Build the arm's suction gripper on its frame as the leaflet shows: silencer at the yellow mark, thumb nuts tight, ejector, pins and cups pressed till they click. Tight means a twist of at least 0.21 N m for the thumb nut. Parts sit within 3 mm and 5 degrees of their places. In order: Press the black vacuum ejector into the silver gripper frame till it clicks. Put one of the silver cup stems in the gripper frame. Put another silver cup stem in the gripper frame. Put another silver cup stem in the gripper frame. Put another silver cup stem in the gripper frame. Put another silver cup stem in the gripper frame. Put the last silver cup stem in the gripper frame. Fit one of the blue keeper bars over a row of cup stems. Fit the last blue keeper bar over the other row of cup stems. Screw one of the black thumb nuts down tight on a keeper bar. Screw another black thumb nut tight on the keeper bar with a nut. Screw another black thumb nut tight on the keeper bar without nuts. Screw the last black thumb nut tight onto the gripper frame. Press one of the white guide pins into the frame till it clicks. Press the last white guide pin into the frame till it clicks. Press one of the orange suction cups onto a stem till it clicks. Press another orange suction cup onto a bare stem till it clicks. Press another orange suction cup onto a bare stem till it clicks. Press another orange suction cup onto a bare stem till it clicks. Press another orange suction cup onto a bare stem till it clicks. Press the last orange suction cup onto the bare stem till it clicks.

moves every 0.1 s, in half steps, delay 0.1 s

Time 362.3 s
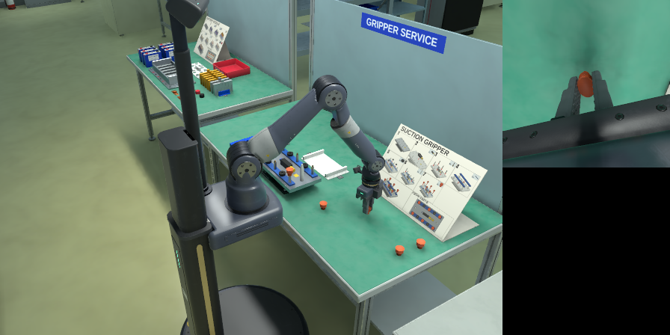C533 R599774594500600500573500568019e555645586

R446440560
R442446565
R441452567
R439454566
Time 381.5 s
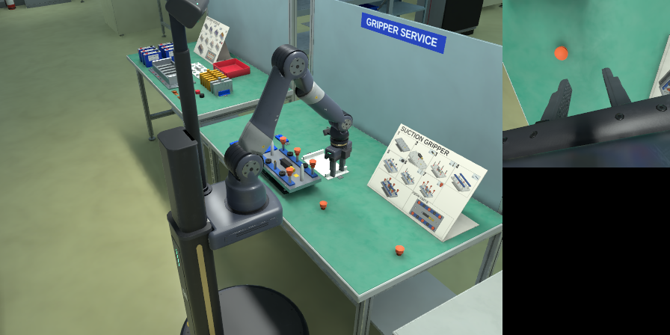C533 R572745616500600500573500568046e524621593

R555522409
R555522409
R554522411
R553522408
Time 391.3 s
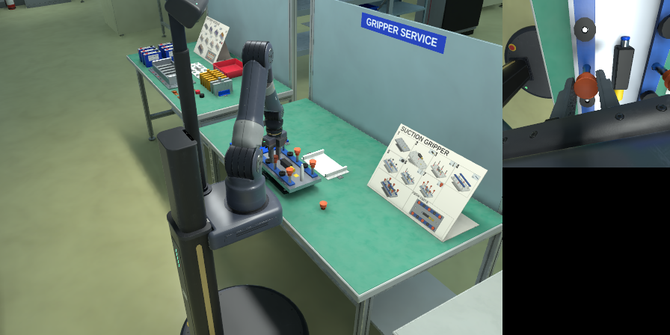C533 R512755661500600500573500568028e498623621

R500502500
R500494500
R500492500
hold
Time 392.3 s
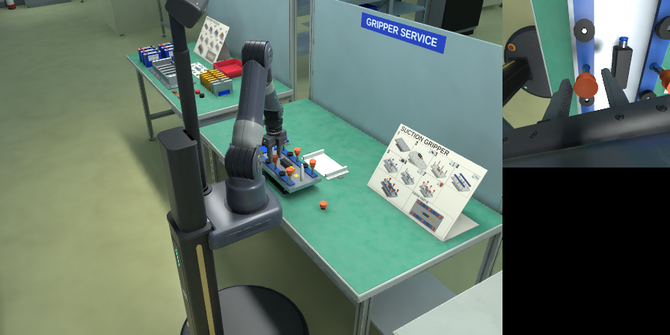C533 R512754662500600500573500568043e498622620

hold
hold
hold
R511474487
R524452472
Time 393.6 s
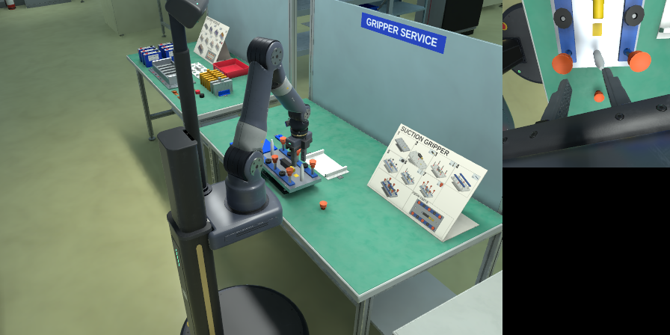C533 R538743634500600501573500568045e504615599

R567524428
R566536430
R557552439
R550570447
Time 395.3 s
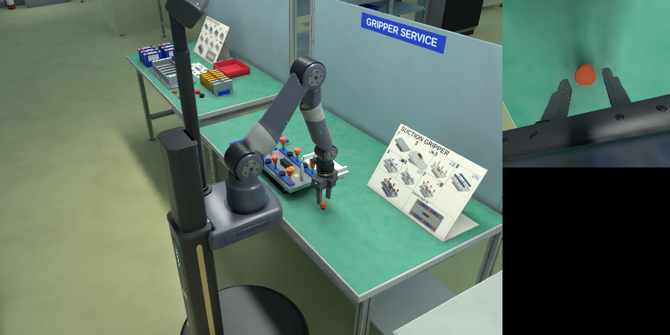C533 R559774611500600500573500568045e539633601

R499534497
R501532498
R501518498
hold
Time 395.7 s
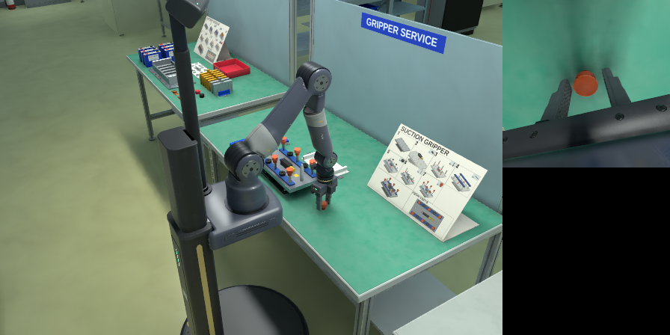C533 R559782610500600500573500568045e544639604

hold
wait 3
R497500501
hold
hold
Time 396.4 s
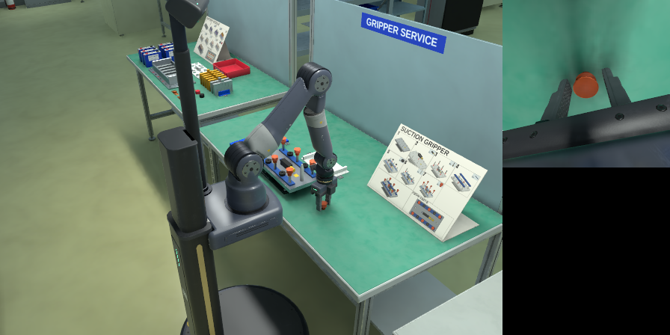C533 R559782611500600500573500568045e545640604

hold
R501498498500500500460
R501498498500500500460
R499498497500500500460
R498500499500500500464
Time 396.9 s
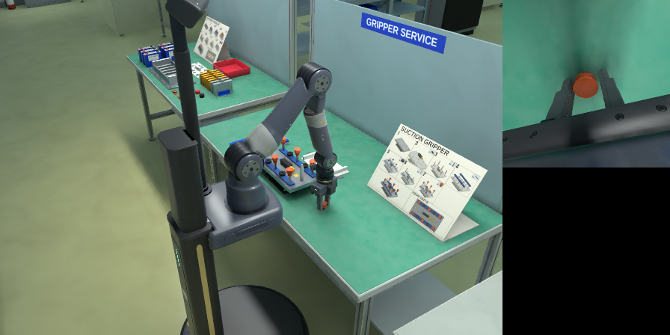C533 R559782610500600500573500568031e544640604

hold
hold
hold
hold
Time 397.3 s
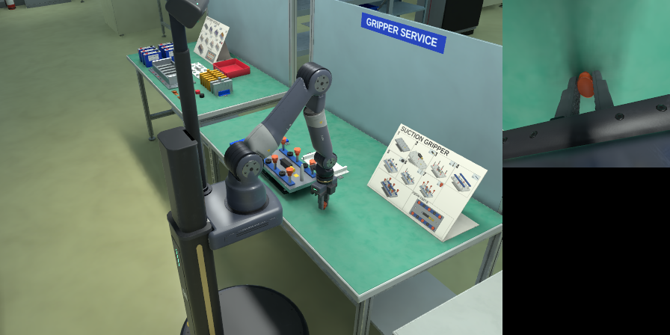C533 R559782610500600500573500568019e544640604

hold
R497466501
R494430504
R488406511
R480400521
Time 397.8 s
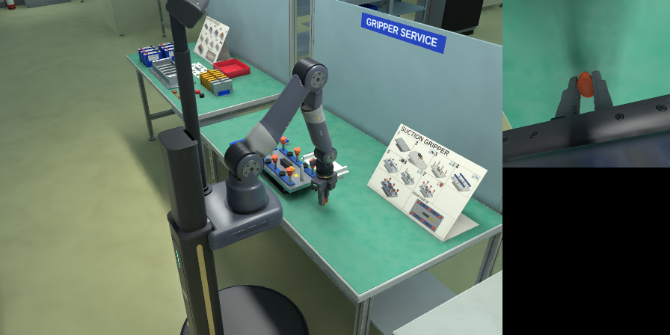C533 R558774611500600500573500568019e539634602

R471404535
R460412548
R449424561
R443438567
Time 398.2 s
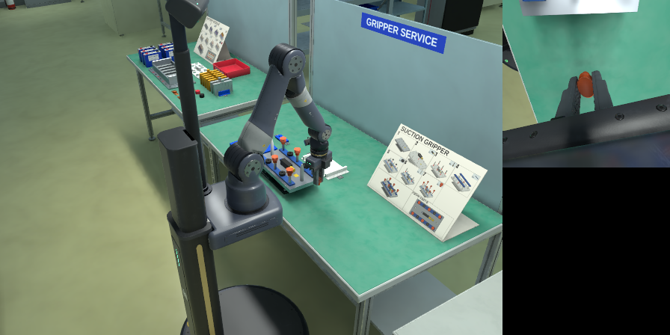C533 R552753619501600500573500568018e519619598

R439452574
R436462582
R433474585
R432482587
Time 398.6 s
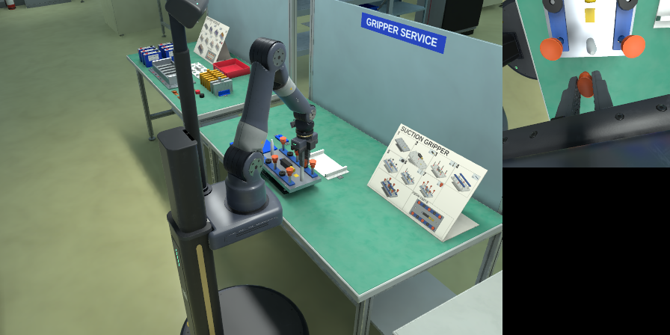C533 R539742635501600500573500568018e505615599

R430490586
R430494586
R432498589
R432500589
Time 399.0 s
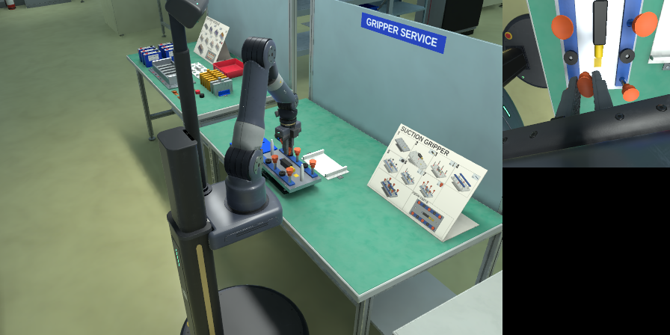C533 R526739651501600499573500568018e499615606

R432504587
R432508587
R432514587
R437522580
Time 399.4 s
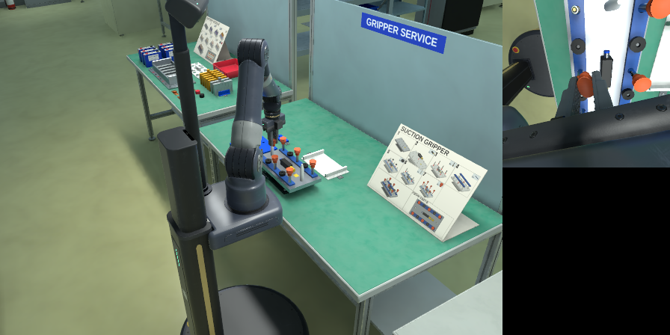C533 R509740674500600499573500568018e494620617

R451532562
R468536538
R486528516
R496518505
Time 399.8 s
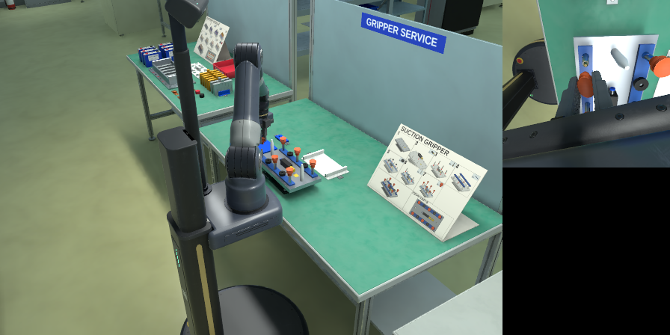C533 R499745687500600499573500568018e490627628

hold
R501502498
hold
hold
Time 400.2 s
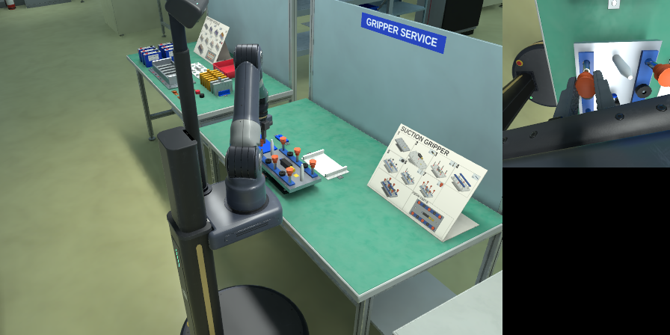C533 R498748688500600500573500568023e490628630

hold
hold
R501498496
hold
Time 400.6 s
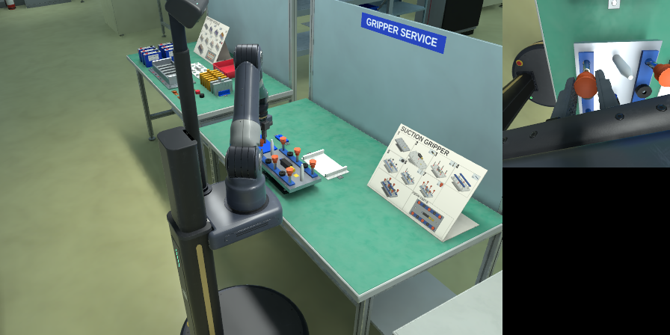C533 R498749688500600500573500568027e490628630

hold
hold
R501508496
R503518497
R503522499
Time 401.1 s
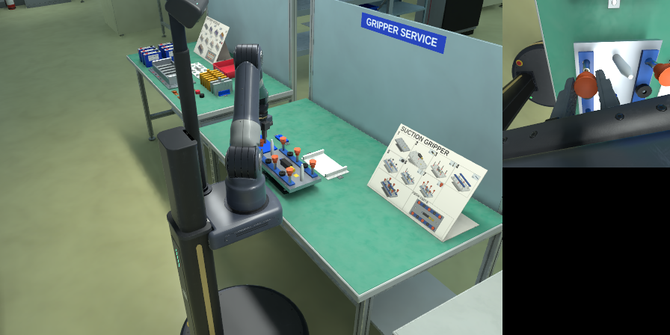C533 R498749688500600500573500568028e490628630

R501520498
R499518497
R501518498
R501518498
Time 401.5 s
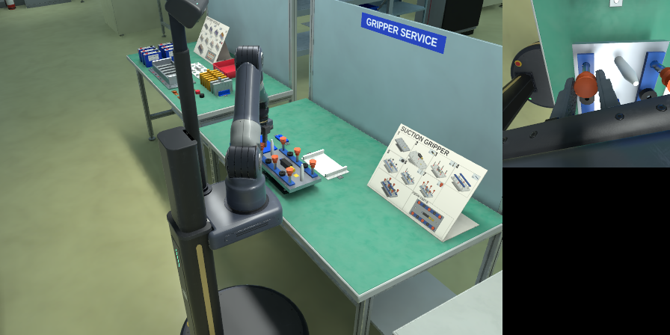C533 R498754688500600500573500568028e490630633

R501520498
R501514498
R501508498
R501500498
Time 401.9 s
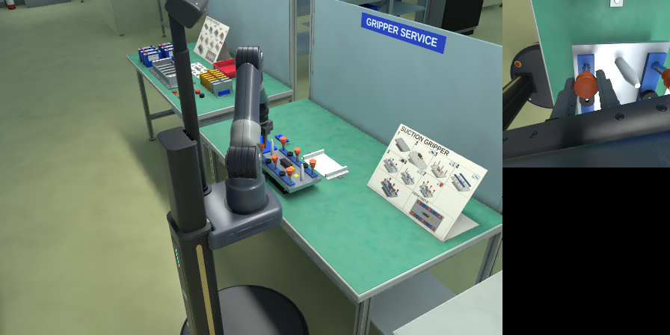C533 R498755688500600500573500568028e490631634

R501494498
hold
hold
R501494498500500500512
hold
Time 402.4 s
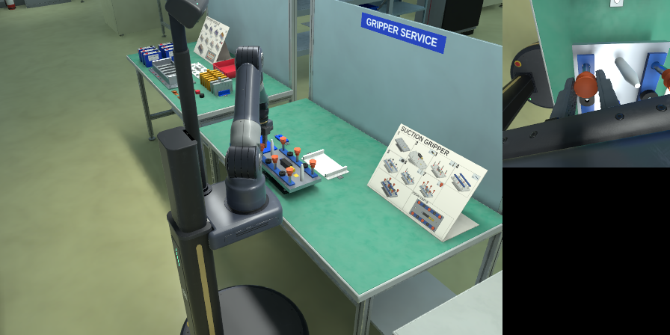C533 R498755688500600500573500568028e490631633

hold
hold
hold
hold
R501474498
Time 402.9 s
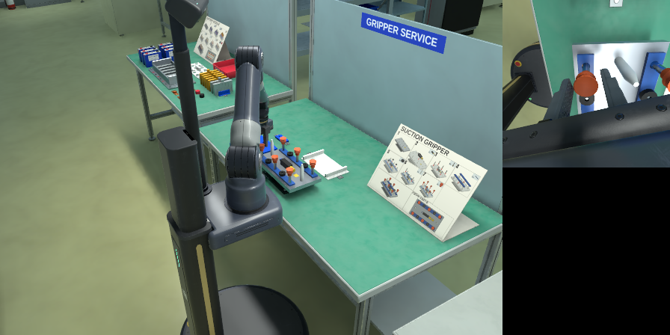C533 R498754688500600500573500568040e490630633

R501446498
R499426496
R499416496
R501412498
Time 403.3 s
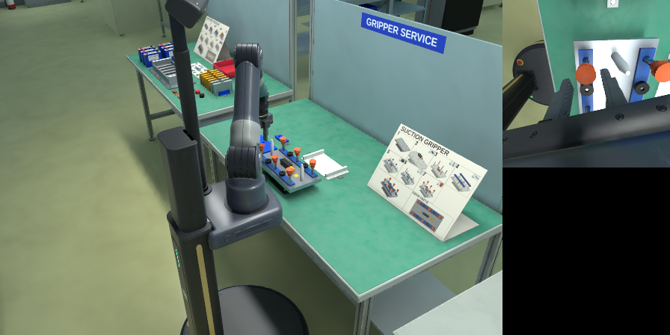C533 R498744688500600500573500568040e490626627

R501412498
R501424498
R501438498
R501464498
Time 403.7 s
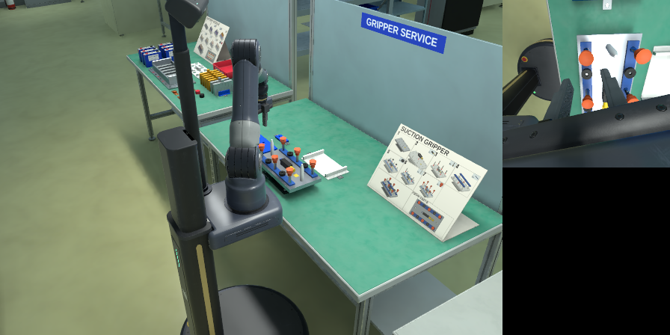C533 R498726688500600500573500568040e488619618

hold
hold
hold
hold
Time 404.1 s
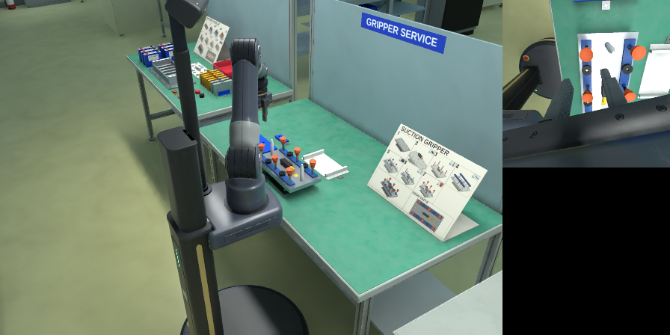C533 R498721688500600500573500568040e488618616

hold
hold
hold
hold
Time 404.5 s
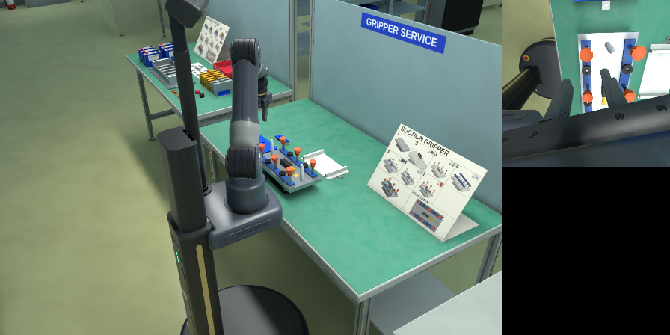C533 R498721688500600500573500568040e488618616

hold
hold
hold
hold
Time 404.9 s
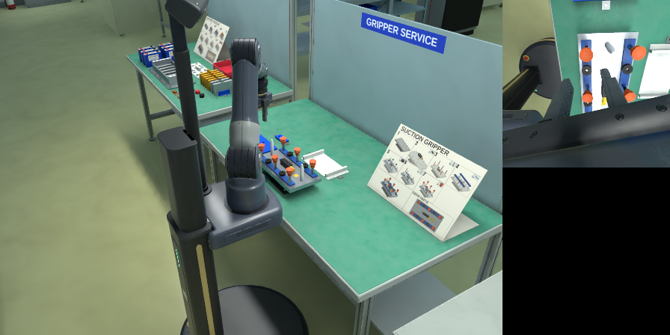C533 R498721688500600500573500568040e488618616

done
